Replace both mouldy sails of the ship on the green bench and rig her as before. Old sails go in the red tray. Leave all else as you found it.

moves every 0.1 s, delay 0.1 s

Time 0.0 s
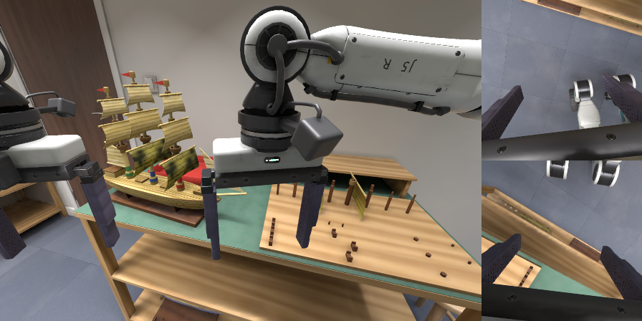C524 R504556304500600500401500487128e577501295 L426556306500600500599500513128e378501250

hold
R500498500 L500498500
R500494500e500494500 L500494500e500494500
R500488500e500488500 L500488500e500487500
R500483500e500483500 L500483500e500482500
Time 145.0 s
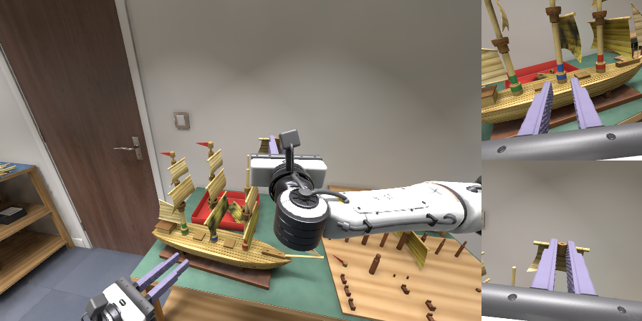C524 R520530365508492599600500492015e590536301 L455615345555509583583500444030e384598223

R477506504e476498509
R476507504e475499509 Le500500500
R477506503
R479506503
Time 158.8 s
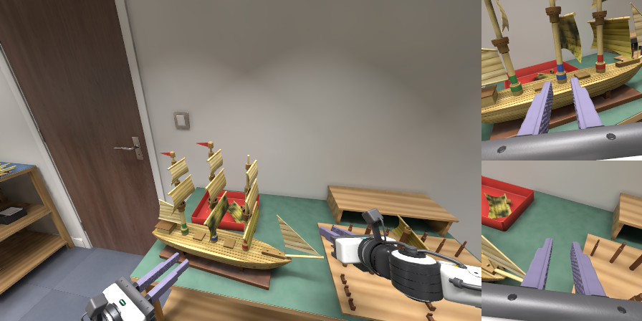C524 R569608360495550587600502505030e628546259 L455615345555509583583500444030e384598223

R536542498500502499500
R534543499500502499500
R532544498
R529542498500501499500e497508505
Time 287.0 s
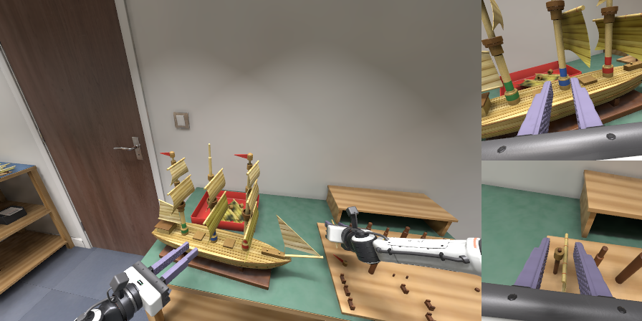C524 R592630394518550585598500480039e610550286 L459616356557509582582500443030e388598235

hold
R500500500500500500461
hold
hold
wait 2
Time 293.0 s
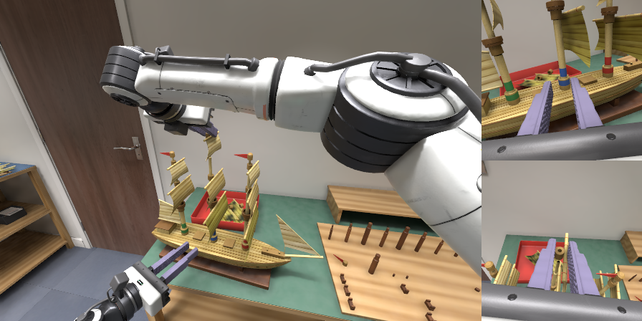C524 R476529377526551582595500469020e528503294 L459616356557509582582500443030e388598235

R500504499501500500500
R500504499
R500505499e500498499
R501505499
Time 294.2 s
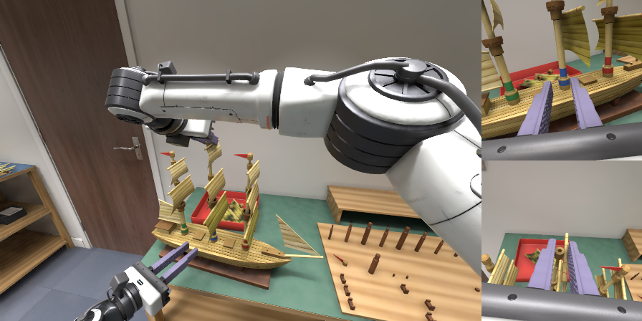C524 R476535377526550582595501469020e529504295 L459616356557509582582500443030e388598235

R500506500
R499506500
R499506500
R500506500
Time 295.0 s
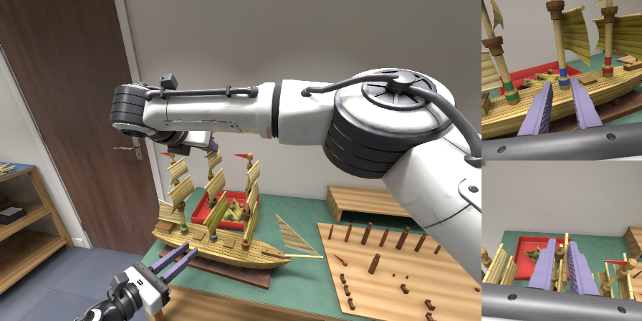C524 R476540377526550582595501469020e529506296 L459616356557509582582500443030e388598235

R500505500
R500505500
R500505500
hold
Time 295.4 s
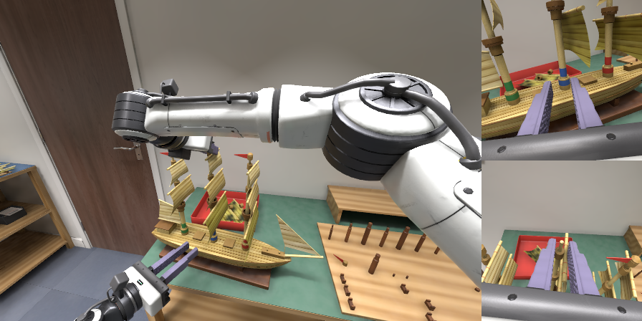C524 R476542377526550582595501469020e529506297 L459616356557509582582500443030e388598235

hold
R499501500500500500516
hold
R500501500
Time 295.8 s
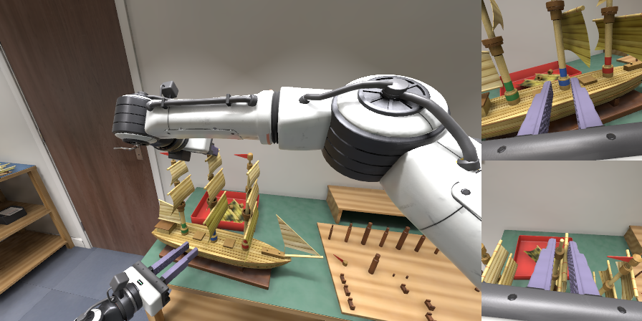C523 R476543377526550583595501469020e529507297 L459616357557509582582500443030e388598235

hold
R500499500
R498492493
R495483483
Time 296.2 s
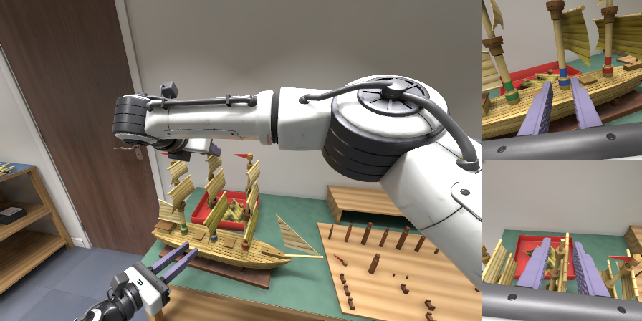C524 R476542376526550582595501469036e529506296 L459616356557509582582500443030e388598235

R498477476
R506476474
R521482474e526478495
R536490475499499500500
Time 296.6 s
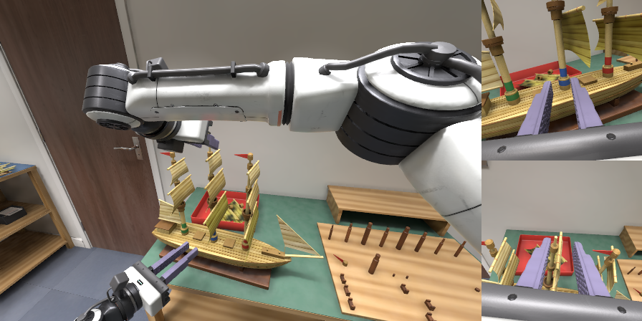C524 R479532364526550583595501470036e535498294 L459616356557508582582500443030e388598235

R545497479499498500500
R549504484500498500500
R550511487499498500500
R550515490499498500500
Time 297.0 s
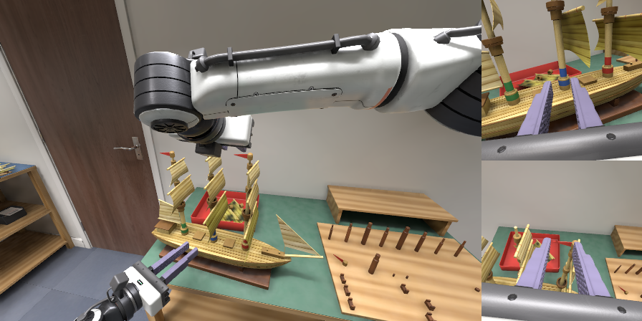C524 R496533357523550584596501473036e553494294 L459616356557509582582500443030e388598235

R548520493499498499500e551505497
R546525495499497499500e549509495
R543530498500497500500e548516495
R541534500499497500500
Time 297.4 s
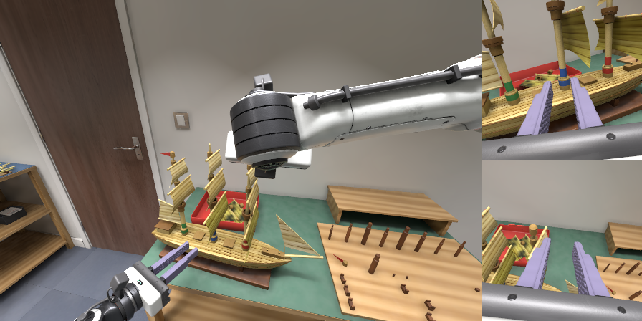C523 R519544353518550585598501479036e581499292 L459616356557509582582500443030e388598235

R538536502499497499500
R535538504500497499500
R533540505500497500500
R532541505499497500500
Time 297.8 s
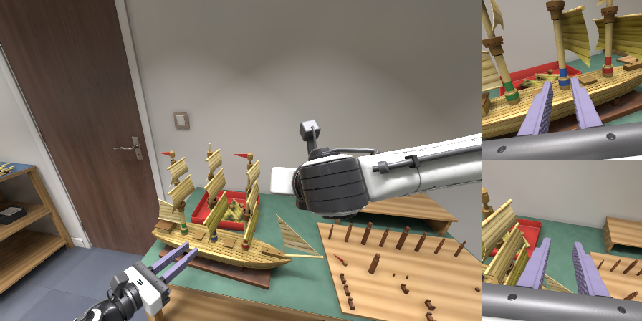C524 R534558354514550586599500483036e595507290 L459616356557509582582500443030e388598235

R532541505500496500500
R531541505500496500500e531526482
R531541505500497500500
R531541504500497500500e528533478
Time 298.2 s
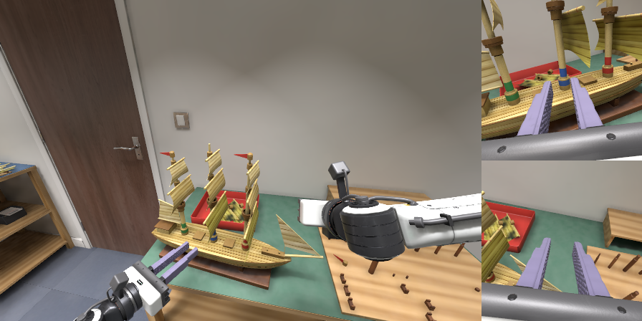C524 R549579357509550586599500489036e613523281 L459616356557509582582500443030e388598235

R532542503500497500500e529538473
R533541503500497500500e524535471
R532540502500497500500e520527471
R531540502500497500500e516520474
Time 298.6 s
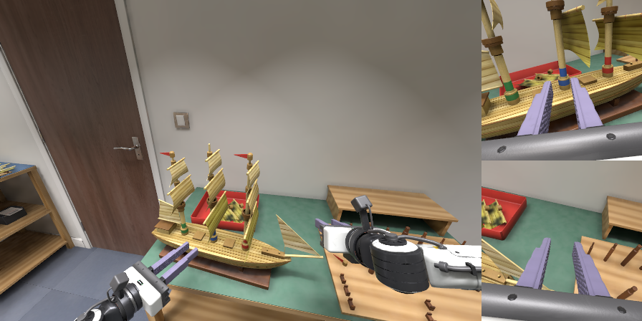C524 R562596358505550586600500493036e622535271 L459616356557509582582500443030e388598235

R531541502e511516479 Le499500501
R531543501500498500500e507514483
R530543501500498500500e504510489
R529543501500498500500e501509495
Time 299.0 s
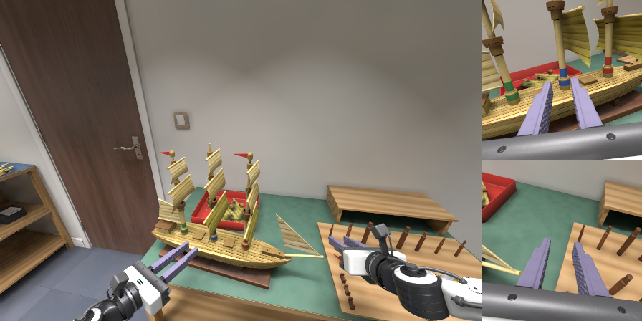C523 R578617358502550587600500497036e627544261 L459616357557509582582500443030e387598235

R527543501e499510500
R526542501
R521534501
R515525501
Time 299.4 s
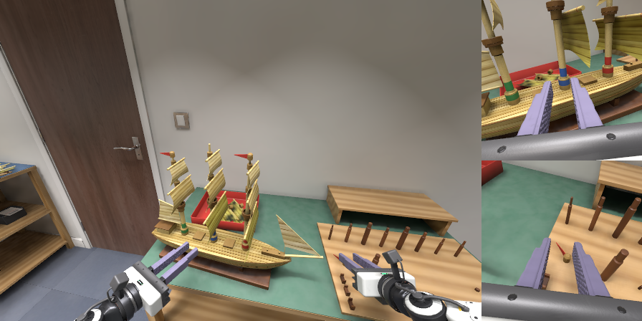C524 R588633358501550587600500498036e627548261 L459616356557509582582500443030e388598235

R508514501
R503505500
hold
hold
R499505506499499499500
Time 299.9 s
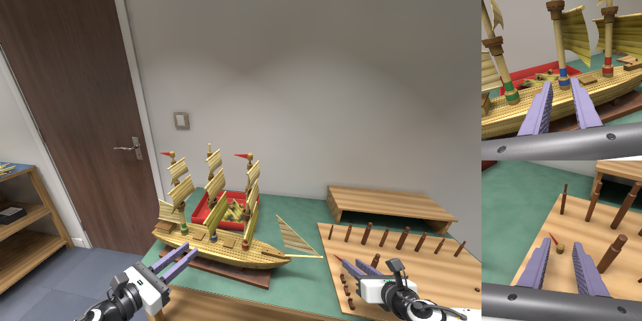C524 R591639359501550587600500498036e626550263 L459616356557509582582500443030e388598235

R500510512
R500510512
R499508509
R499507508
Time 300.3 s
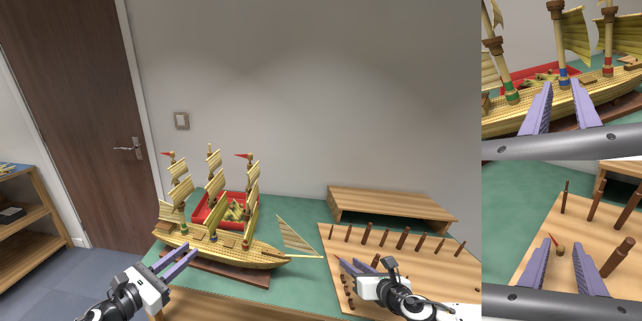C524 R591642363501551586600499499036e623552267 L459616356557509582582500443030e388598235

R500507507
R501504504
R500501501
hold
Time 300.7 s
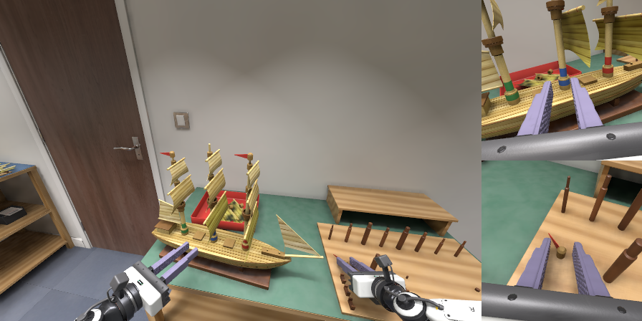C524 R591645365501551586600500500036e622554269 L459616356557509582582500443030e388598235

hold
R500500500500500500464
hold
hold
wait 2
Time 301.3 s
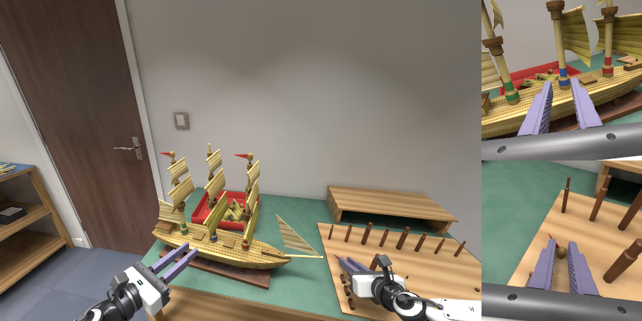C524 R591645365501550586600500499014e622554269 L459616356557509582582500443030e388598235

hold
R500497500
R500491500
R498480501
R494467502500499500500
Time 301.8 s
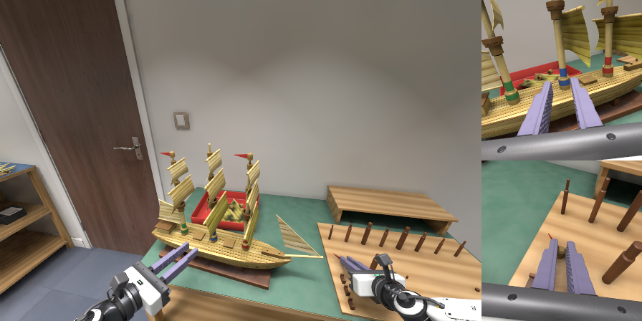C524 R591642365501551586600499499014e623551267 L459616356557509582582500443030e388598235

R488457503500498500500
R480453505500497500500e506482492
R474453508501496500500
R470455509501496500500
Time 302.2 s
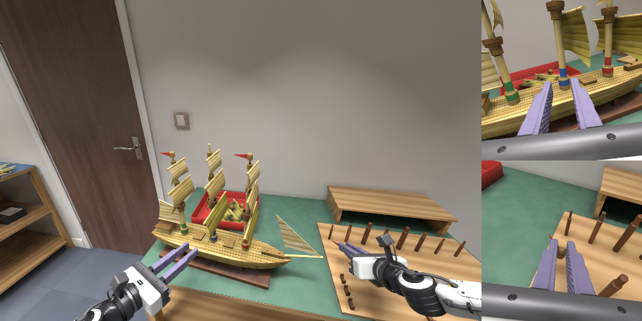C523 R586625367499551586600499502014e626545264 L459616357557508582582500443030e388598235

R468456509500495500500
R467456509500494501500
R467456509500494501500
R467456509500493500500
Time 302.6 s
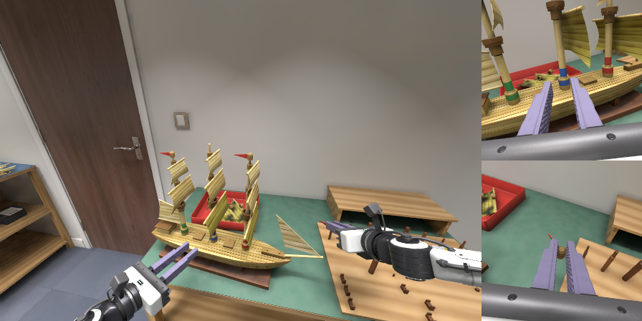C524 R570603371491550586599500511014e625539265 L459616356557509582582500443030e388598235

R467456509500492500500e493482511
R466457509501492500500e492480512
R466457509501492500500
R467457509500492501500
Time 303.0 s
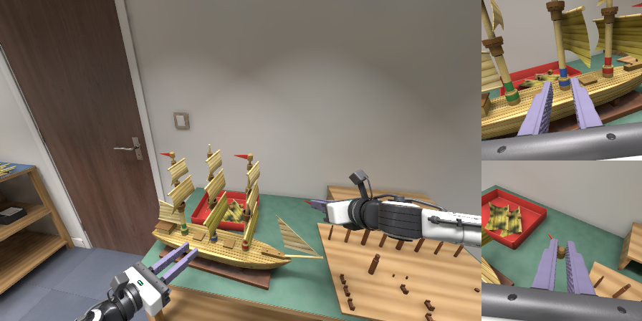C523 R557586375482550585598500521014e623533269 L459616357557509582582500443030e388599235

R466456509500492501500
R466457509500492500500
R465458509500492500500
R464458508500491501500
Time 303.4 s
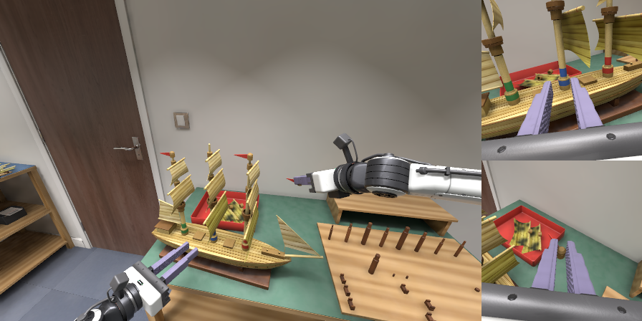C524 R540564380470550582594500534014e615521277 L459616356557509582582500443030e388598235

R462459506501491501500e479474512
R461461505501492500500e477474512
R460463505500493500500
R458465504500493501500
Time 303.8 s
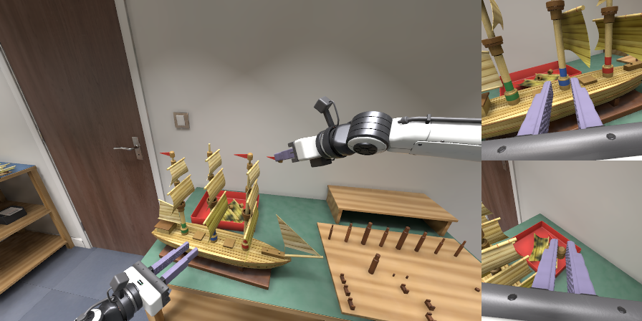C524 R525548383461549578589500545014e608512281 L459616356557509582582500443030e388598235

R455467501501493501500
R453470499501493500500
R452474497500494500500e468484512
R450478495500495501500e466485511
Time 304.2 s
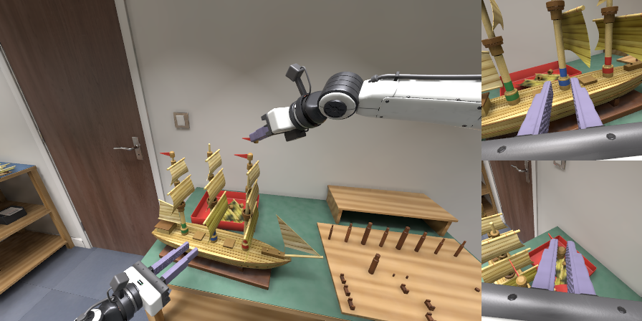C524 R505533384453549573584500554014e596505288 L459616357557509582582500443030e388598235

R449485491501496501500e466487509
R449494487501497500500e467489508
R457500485500497500500e472491506
R469506486
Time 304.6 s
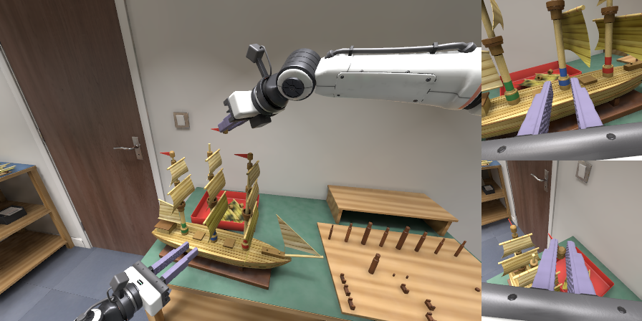C524 R480526379448549570580500560014e578497292 L459616356557509582582500443030e388598235

R482507491
R493504496
R499501499
hold
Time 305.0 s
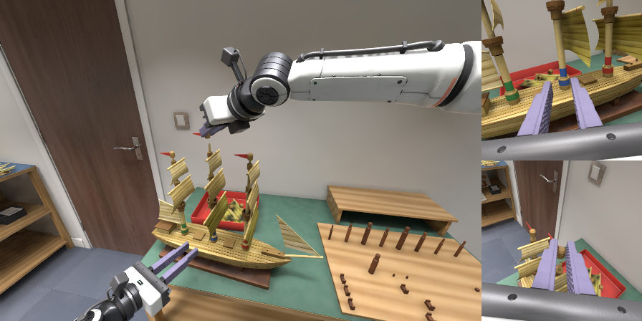C524 R473528376447549569579501561014e575497293 L459616356557509582582500443030e388598235

hold
R501501500
R501503500
R501505501
R501506501500501500500
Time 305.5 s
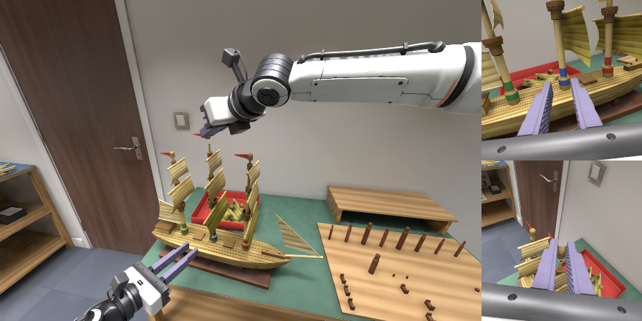C524 R473529376447549569579501561014e575497293 L459616356557509582582500443030e388598235

R502506500
R502505499
R502505500499500500500
R500505501
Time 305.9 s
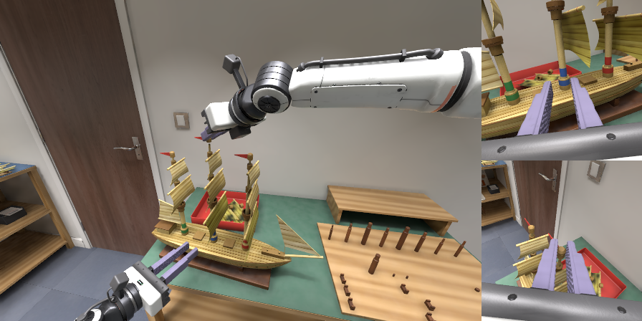C524 R474531376447549570580501560014e576498293 L459616356557509582582500443030e388598235

R500503501
R500503500
R500504499
R500504500
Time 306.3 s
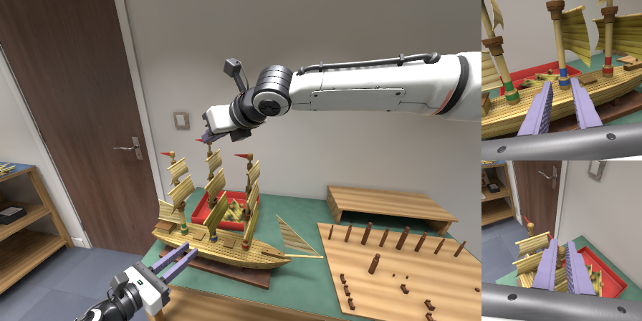C524 R474533376447549569580501560014e576498294 L459616356557509582582500443030e388598235

R500504500
R500505500
R500504500
hold
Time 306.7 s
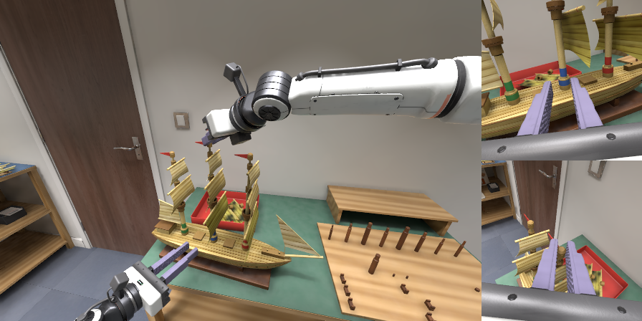C524 R474535376447549569580501560014e576499294 L459616356557509582582500443030e388598235

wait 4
R500500500500500500516
hold
hold
hold
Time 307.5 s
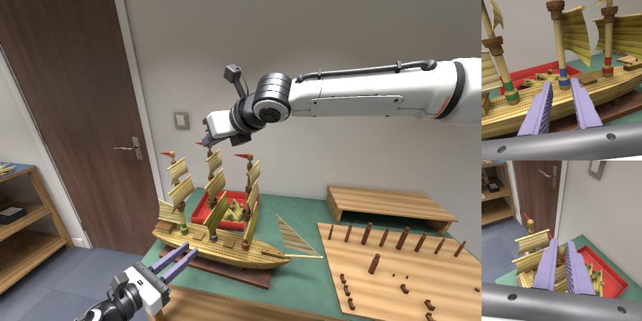C524 R474535376447549569580501560014e576499294 L459616356557509582582500443030e388598235

hold
hold
R499497500501500500500
R499491500502500501500
R499489502505501504500
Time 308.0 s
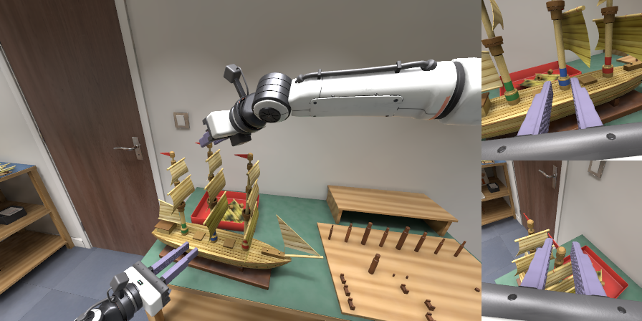C524 R474534376447549570580501560030e576499294 L459616356557509582582500443030e388598235

R499491504510502508500
R499496504514502510500
R497498503516501511500e513535515
R496496503516501511500e512546518
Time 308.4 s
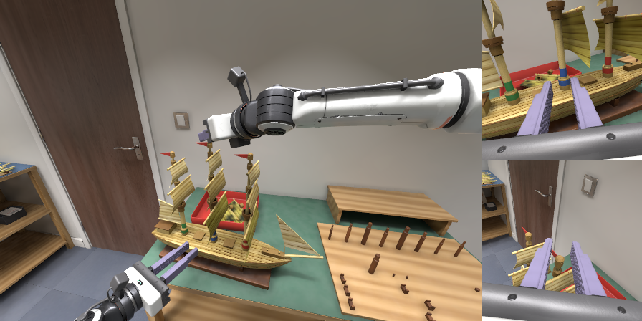C523 R474531377445533576581500558030e579502295 L459616357557509582582500443030e388598235

R498496504513501509500e507542515
R499496503509501507500e504529509
R499497501505500504500
R500499501502500501500
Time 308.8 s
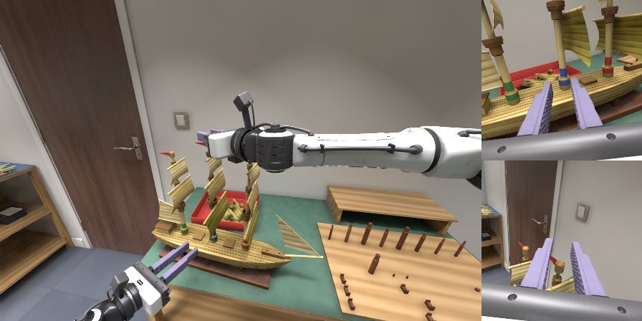C524 R472530378443511581582500557030e582519301 L459616356557509582582500443030e388598235

hold
hold
R500501500500500500470
hold
hold
